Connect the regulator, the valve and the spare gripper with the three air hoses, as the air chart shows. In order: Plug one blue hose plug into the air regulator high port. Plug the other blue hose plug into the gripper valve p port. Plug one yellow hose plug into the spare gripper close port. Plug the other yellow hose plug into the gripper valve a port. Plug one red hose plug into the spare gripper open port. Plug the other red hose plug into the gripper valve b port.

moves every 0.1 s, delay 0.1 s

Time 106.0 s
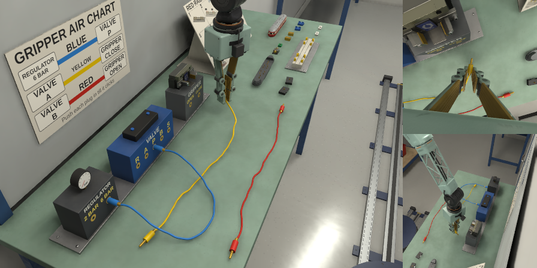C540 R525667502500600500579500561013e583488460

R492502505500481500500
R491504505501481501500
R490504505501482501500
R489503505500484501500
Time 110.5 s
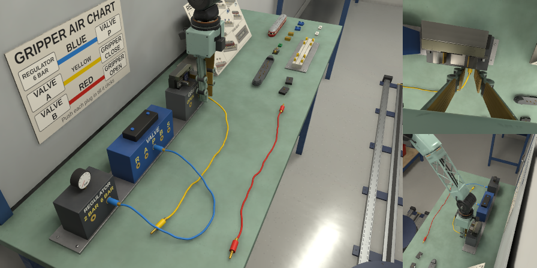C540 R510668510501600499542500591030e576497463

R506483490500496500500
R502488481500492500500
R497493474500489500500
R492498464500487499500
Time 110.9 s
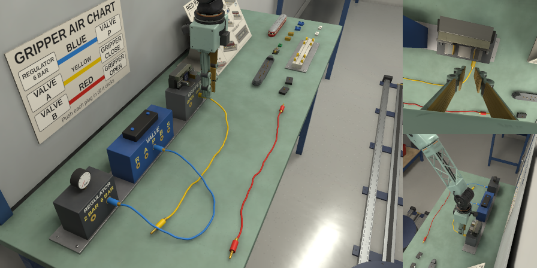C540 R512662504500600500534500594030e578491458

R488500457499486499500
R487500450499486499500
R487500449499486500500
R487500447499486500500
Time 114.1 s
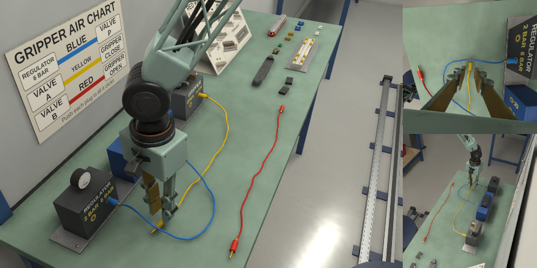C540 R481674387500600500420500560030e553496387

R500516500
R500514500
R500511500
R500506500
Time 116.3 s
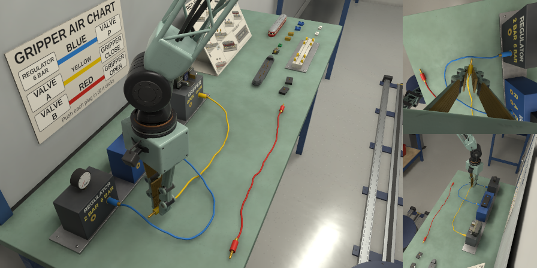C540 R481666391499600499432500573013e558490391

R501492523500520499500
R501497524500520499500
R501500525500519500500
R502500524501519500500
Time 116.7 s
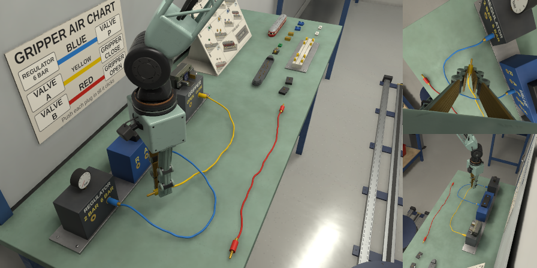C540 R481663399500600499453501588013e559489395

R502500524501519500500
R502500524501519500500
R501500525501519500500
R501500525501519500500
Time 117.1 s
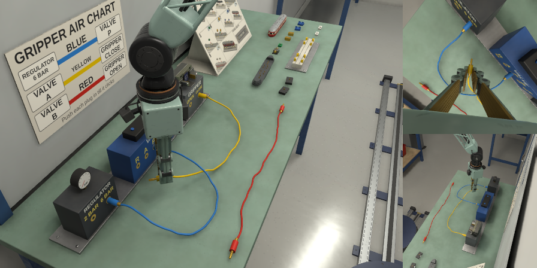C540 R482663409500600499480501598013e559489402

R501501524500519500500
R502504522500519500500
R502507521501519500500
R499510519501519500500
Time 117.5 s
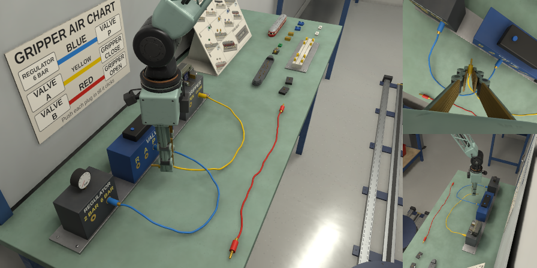C540 R483664421499600499512501599013e559490409

R496511517501519500500
R493511513501516500500
R492508509501513500500
R493503506501509501500
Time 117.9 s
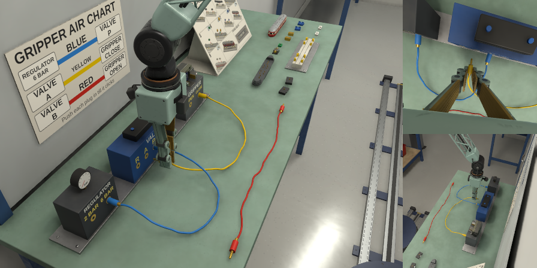C540 R481668427500600500537500593013e556495413

R496500503500504501500
R498500501500501501500
hold
hold
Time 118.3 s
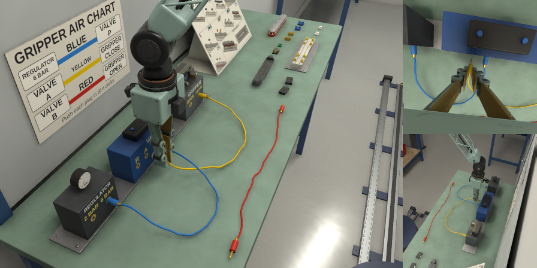C540 R479669429499600500543500590013e556495413

hold
R497500501500501499500
R495500502
R493501503500501499500
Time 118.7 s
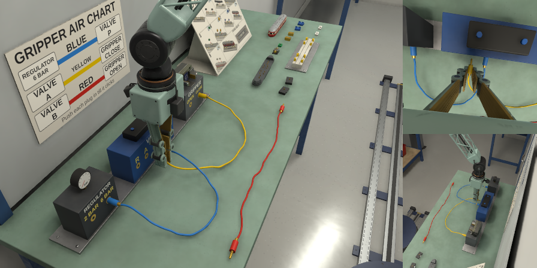C540 R478669429500600500543500590013e556496414

R493501504
R492500504
R492499504
R492499504
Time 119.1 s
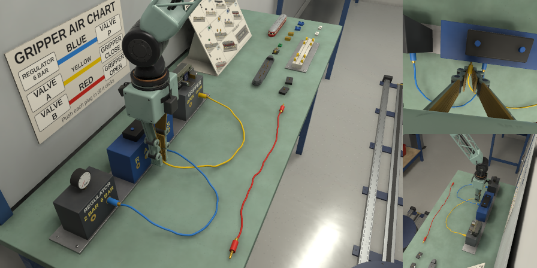C540 R475669431501600500544500590013e554499414

R491500504
R490500505
R490500505
R490500505
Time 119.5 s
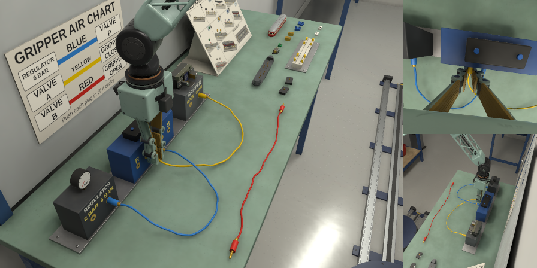C540 R473669432501600500544500590013e553500415

R489500505
R492500504
hold
hold
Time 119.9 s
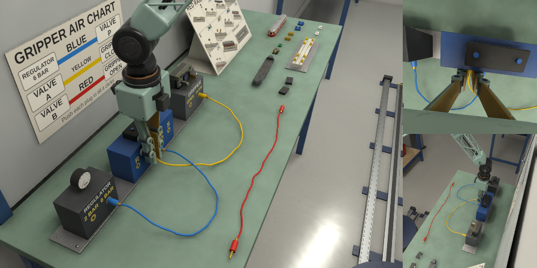C540 R471669432502600499544500590013e552502416

R496500502
R499500500
R500500500
R501500500
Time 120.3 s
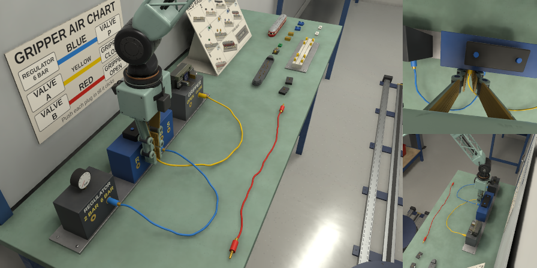C540 R471669432500600500544500590013e553501415

R501499500
hold
hold
R501500500500500500517
hold
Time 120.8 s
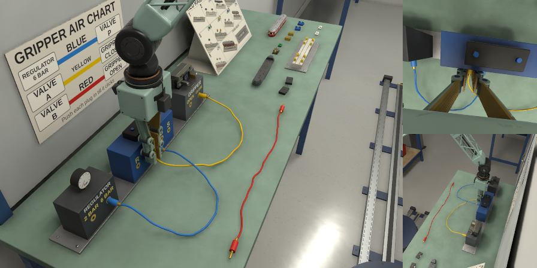C540 R471669432500600500544500590013e553501415

hold
hold
hold
hold
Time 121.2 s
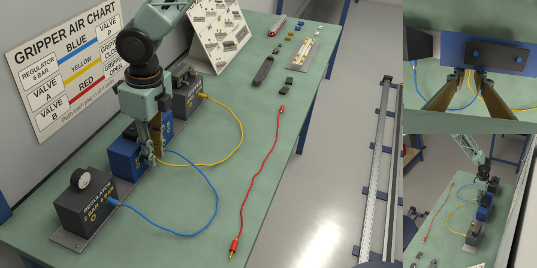C540 R472669432500600500544500590030e553500415

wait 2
R503495499
R506489498
R510484498500502500500
R514483500500504500500
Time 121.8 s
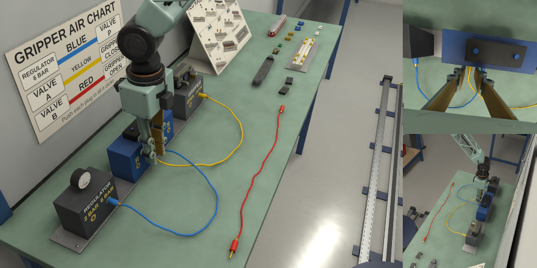C540 R473666432500600500544500590030e554498415

R519487507500509499500
R524493514500513499500
R529499521500514499500
R536500527500515499500
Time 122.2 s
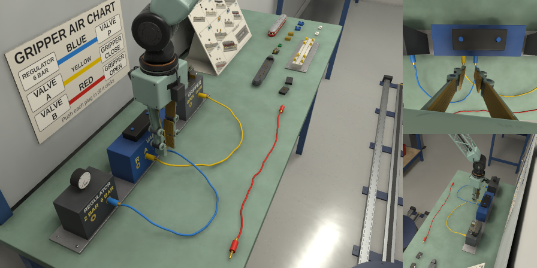C540 R482662435500600500556500583030e560491416

R540499531500515499500
R543499532499515499500
R544500532500515499500
R544499533500515499500
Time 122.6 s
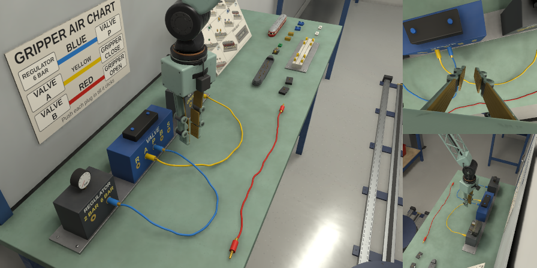C540 R502661450499600499575501566030e570483427

R544500533500516498500
R544500534501516498500
R543500533501515498500
R543500533501515498500
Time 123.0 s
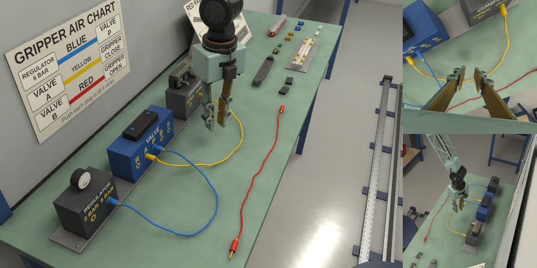C540 R518662462499600499587501549030e578479435

R543500533500515498500
R544500532500515498500
R544500533501515498500
R544500533501515498500
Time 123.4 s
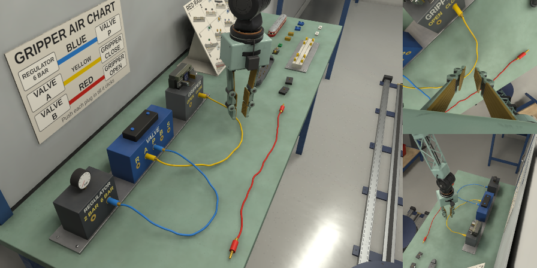C540 R537661476499600499596501528030e587475445

R543500533501515499500
R543500533501516498500
R543500533501516498500
R542501532501515498500
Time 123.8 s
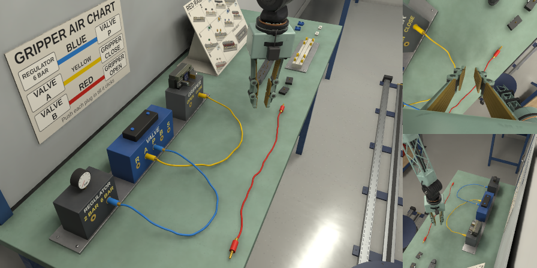C540 R556661490499600499600501505030e598472455

R539503529501515498500
R534507525501515498500
R526513520501515498500
R519518515501514499500
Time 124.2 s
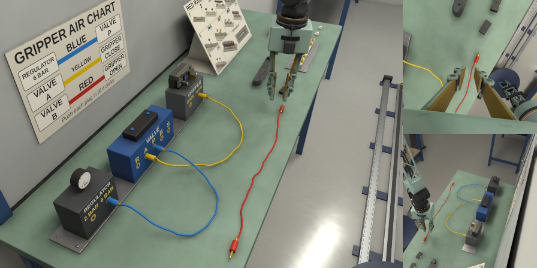C540 R572664502499600499598501482030e607472465

R512519510501512499500
R506516506501510499500
R502510502501507499500
R501506500
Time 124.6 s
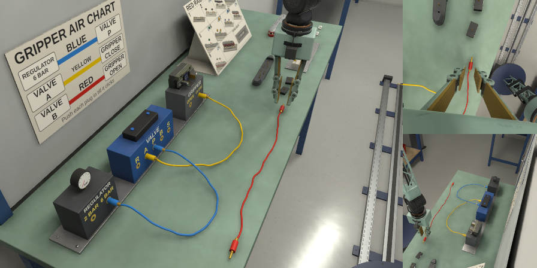C540 R576671505499600499594500465030e607477473

R500503500501501499500
R500501500
hold
hold
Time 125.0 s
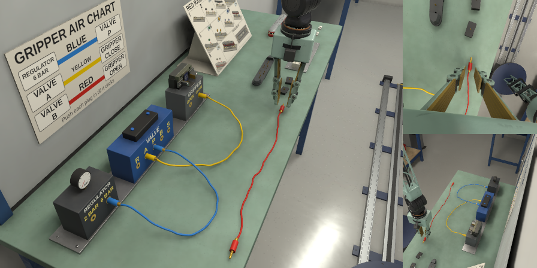C540 R576672505500600500593500464030e606478473

R500505500
R499511500
R499515500
R500515500
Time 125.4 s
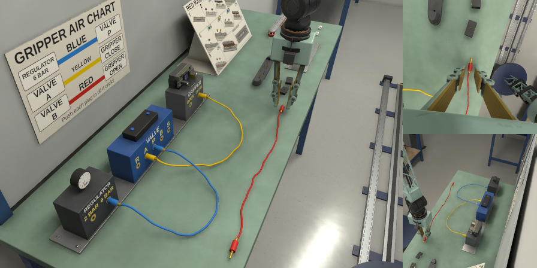C540 R576676505500600500593500464030e604481474

R500513500
R500511500
R500507500
R500504500
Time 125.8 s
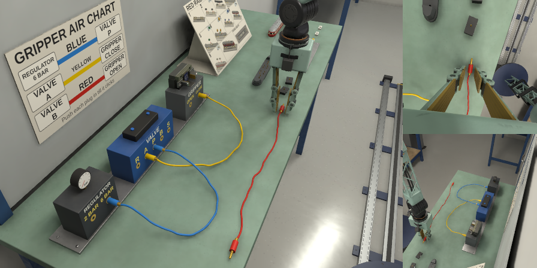C540 R576680505500600500593500464030e602484477

R500502500
hold
R500500500500500500470
R500500500
hold
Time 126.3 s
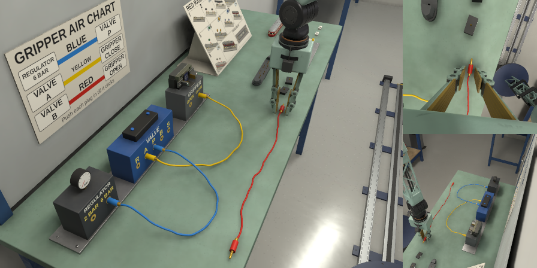C540 R576681505500600500593500464030e602485477

hold
hold
hold
hold
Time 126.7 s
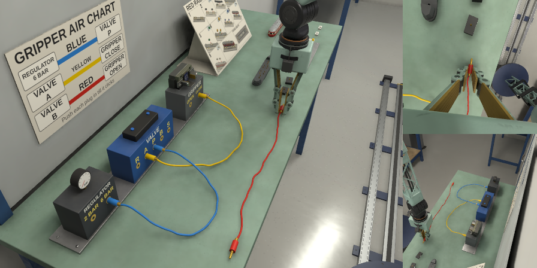C540 R576681505500600500593500464013e602485477

hold
R500494500
R499486500
R496474498500499500500
R491467498500498500500
R486467496500494500500
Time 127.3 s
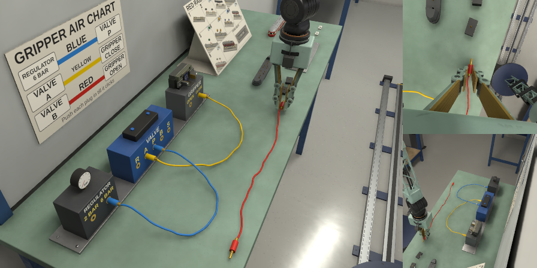C540 R575673505500600500594500465013e605477471

R480474495499488499500
R474485494499484499500
R471492493499482500500
R469498493500481501500
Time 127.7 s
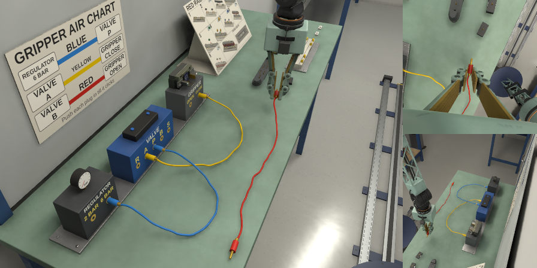C540 R567664503501600500598499479013e605474465

R469500492500481501500
R469501492500481501500
R470500492500482501500
R470499492499482501500
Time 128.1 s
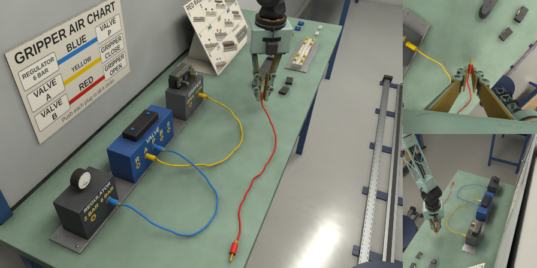C540 R553663500501600500599499511013e596477460

R469500492499481501500
R469501492500481501500
R469500493500481501500
R469500492500481502500
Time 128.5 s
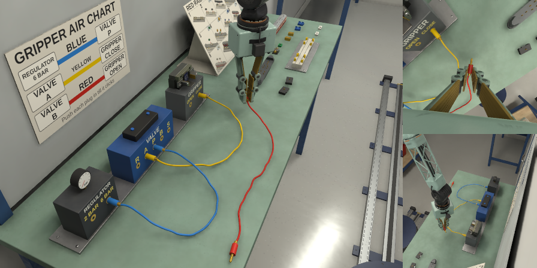C540 R540663496501600500592499538013e589480457

R470500492500482501500
R469501492500482501500
R470501493500481501500
R471504493499481501500
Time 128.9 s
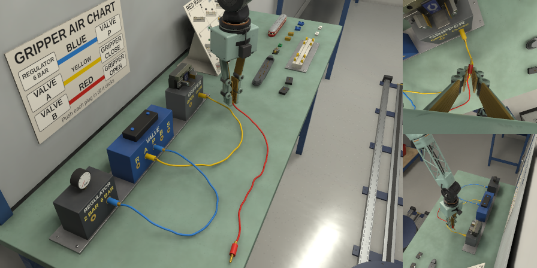C540 R528663493501600500580499559013e584483455

R473507493499482501500
R476511496500482502500
R478512498500482502500
R481510501500484502500
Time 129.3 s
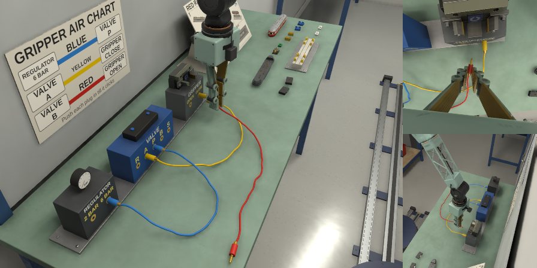C540 R515666491501600500558499581013e576490453

R484507503500487501500
R490503502500492501500
R494501502500496501500
R498500501
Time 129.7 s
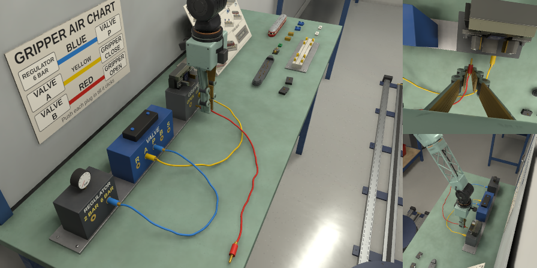C540 R510669492501600500544500590013e573493454

hold
R500500500501500501500
hold
hold
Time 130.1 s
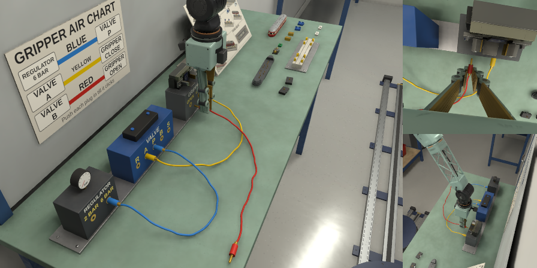C540 R509669492500600500543500590013e574493453

hold
R498500501499500499500
R496500502499499499500
R494500503
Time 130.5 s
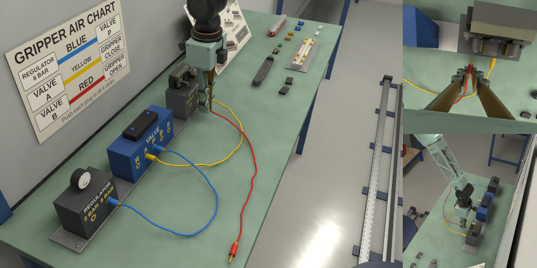C540 R509669492500600500543500590013e573493453

R493500503
R492500504
R492501504
R492500504
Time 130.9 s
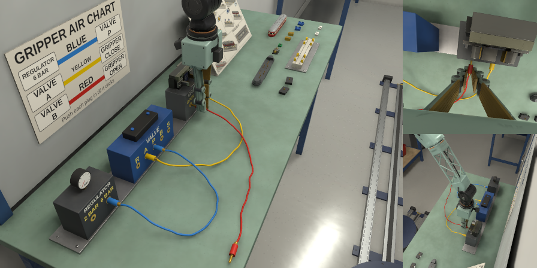C540 R506669493501600499542500591013e572495454

R489500505
R489501505
R490501504
R490501504
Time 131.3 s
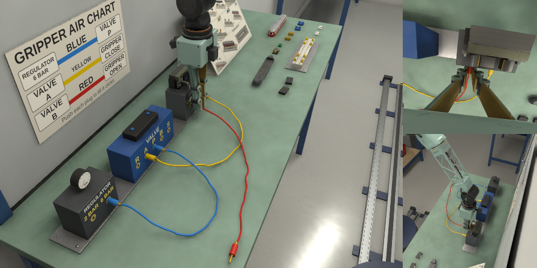C540 R503669495502600499542500591013e570498455

R489501505501500502500
hold
hold
R496500501
